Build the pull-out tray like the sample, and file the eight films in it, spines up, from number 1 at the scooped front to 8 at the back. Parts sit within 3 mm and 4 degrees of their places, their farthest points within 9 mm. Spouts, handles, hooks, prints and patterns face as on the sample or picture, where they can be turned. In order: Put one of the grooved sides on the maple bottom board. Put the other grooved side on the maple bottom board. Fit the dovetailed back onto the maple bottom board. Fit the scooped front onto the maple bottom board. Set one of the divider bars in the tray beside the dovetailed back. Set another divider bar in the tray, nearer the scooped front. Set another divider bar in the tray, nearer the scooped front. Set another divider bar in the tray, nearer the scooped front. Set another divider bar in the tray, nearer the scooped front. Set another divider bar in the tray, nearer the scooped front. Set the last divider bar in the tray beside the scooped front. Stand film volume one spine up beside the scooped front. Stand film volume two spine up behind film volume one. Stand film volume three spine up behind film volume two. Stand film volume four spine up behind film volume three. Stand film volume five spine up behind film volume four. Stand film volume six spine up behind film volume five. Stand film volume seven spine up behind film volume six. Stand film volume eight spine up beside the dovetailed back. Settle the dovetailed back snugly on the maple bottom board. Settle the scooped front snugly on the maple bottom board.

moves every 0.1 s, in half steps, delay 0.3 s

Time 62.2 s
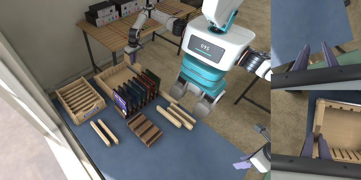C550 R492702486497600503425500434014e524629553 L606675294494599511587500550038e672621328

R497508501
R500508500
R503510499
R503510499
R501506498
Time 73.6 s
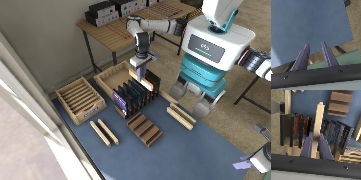C550 R501667413499600500426500433017e494618485 L606675294493599511587500550038e672621328

R405500556
R407500557
R407502557
R408510556502502501500
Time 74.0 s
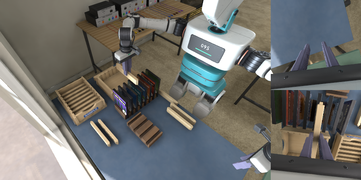C550 R480668426498600502425500434017e494620496 L606675294493599511587500550038e672621328

R409524554e501502516
R418546548
R431566540501500503500
R449586528
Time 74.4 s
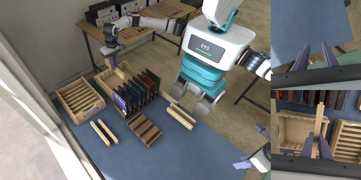C550 R459670439499600503425501434017e494621502 L606675294493599511587500550038e672621328

R466596518
R484594509
R496582502
R500558500
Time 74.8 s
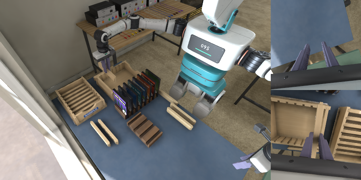C550 R447688446498600503425501434017e494627503 L606675294493599511587500550038e672621328

R501534498
R501514498
hold
hold
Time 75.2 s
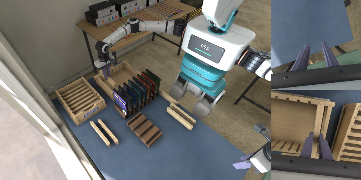C550 R447702446498600503425500434017e494632504 L606675294494599511587500550038e672621328

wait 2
R501500498
R501504498
R501508498
R500508500
R500508500
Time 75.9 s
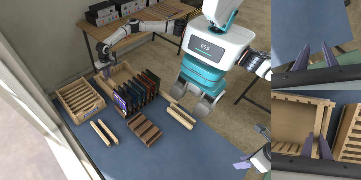C550 R447703446498600503425500434017e494633504 L606675294494599511587500550038e672621328

R500510500
R501508498
R504506498
R504506498
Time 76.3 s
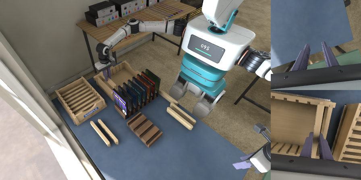C550 R447705446498600503425500434017e494633503 L606675294494599511587500550038e672621328

R501510498497498498500
R500518500495498497500
R499522502497500498500
R500516500
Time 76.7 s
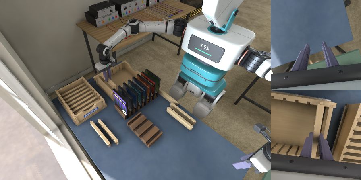C550 R447706446498600502425500434017e494634504 L606675294493599511587500550038e672621328

hold
hold
R500520500
R500530500
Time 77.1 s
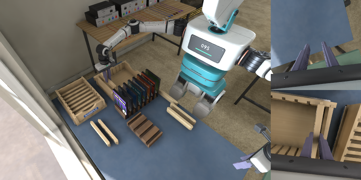C550 R447708446499600500425499434017e494635504 L606675294493599511587500550038e672621328

R501546498
R503558499
R503562499
R501562498
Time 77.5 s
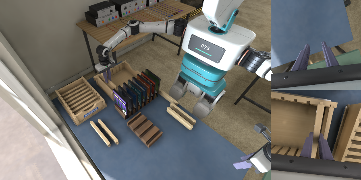C550 R447711446499600500425499434017e494636504 L606675294493599511587500550038e672621328

R499552502501500498500
R499538502
R500524500
R500518500
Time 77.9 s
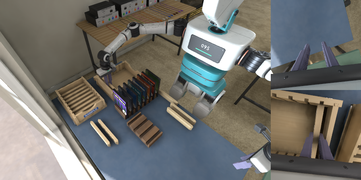C550 R447722446500600500425499434017e495640502 L606675294493599511587500550038e672621328

hold
hold
R499510502
R499504502500500500510
R500502500500500500505
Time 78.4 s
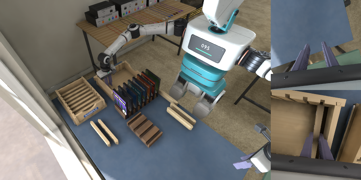C550 R447723446500600500425500434017e495641501 L606675294493599511587500550038e672621328

hold
R497502498
hold
hold
